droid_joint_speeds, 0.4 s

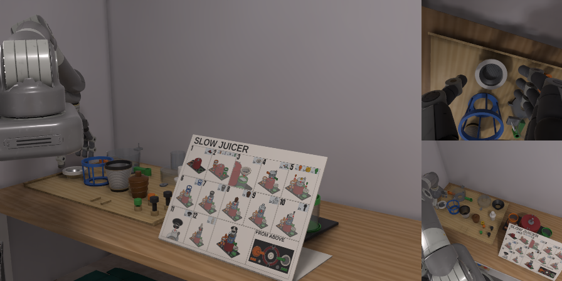R joints -89 77 -24 50 15 63 3, 189 743 85, -2 9 -100, 70 71 5, 107, tips 0 -66 176, 30 64 178, 0 64 178, -30 65 178. Torso joints 978. Base. Camera 63 -1300 595, 30 93 -22, 95 -31 -2

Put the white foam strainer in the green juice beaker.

[0.01, 0.06, 0.01, -0.05, 0.01, -0.02, 0.02, 0.29, 0.000, 0.000, 0.000, 0.000, 0.000, 0.000, 0.000, 0.000, 0.000, 0.000, 0.000, 0.000, 0.000, 0.000, 0.000, 0.000]
